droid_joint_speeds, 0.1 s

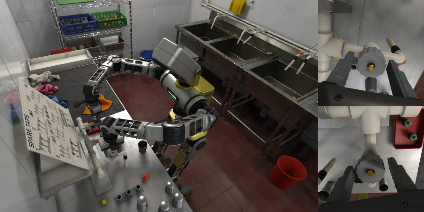R joints 97 38 -94 85 -84 91 -144, 505 -189 228, 0 0 -100, 20 -98 0, 56. L joints 114 17 -120 80 -62 73 142, 503 82 228, 0 0 -100, -100 1 0, 56. Torso joints 428. Base. Camera 643 662 1095, -41 -61 -68, -86 51 7

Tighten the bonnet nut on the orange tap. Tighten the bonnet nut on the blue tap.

[0.00, 0.00, 0.00, 0.00, 0.00, 0.00, 0.00, 0.49, 0.00, 0.00, 0.00, 0.00, 0.00, 0.00, 0.00, 0.49, 0.000, 0.000, 0.000, 0.00]
